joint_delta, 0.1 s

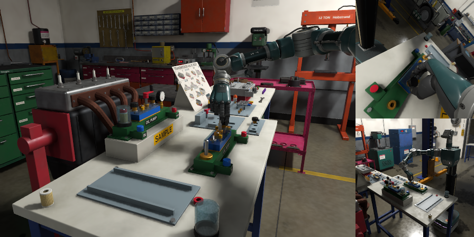R joints 91 60 -107 81 -49 74 85, 503 -271 104, -1 -1 -100, -25 97 -1, 20, tips 10 27 124, 24 61 126, 6 63 125, -10 43 56, -22 41 51. Torso joints 735. Base. Camera 268 651 392, 41 -87 -28, -91 -42 -1

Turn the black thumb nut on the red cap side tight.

R507553495565481384651485t509530489i497484494m500486494r500500500l500500500 B500500500
